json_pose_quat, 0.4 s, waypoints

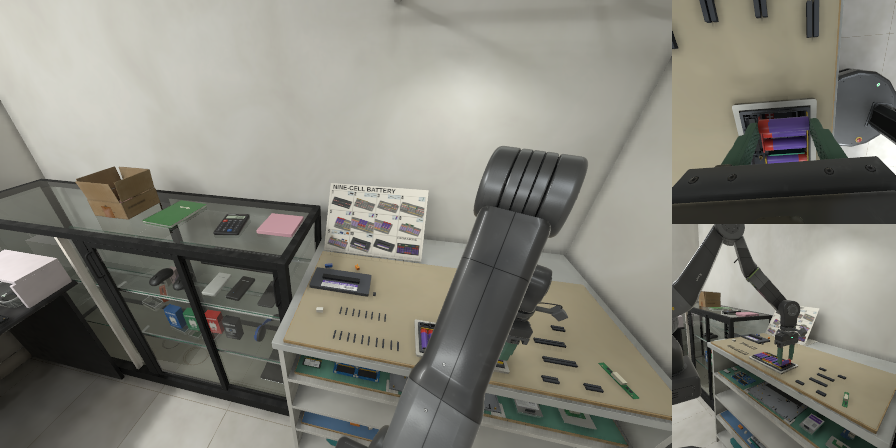R 508 -199 915, -1 0 -100, -98 -18 1, 64. Base. Camera -84 33 1552, 80 33 -50, 38 -93 0
{"arm": {"position": [0.508, -0.199, 0.915], "rotation": [0.002, 0.768, -0.640, -0.002], "gripper": 0.064}, "base": [0.000, 0.000, 0.000]}

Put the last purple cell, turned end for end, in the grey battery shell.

{"arm": {"position": [0.508, -0.198, 0.902], "rotation": [0.002, 0.765, -0.644, -0.003], "gripper": 0.053}}
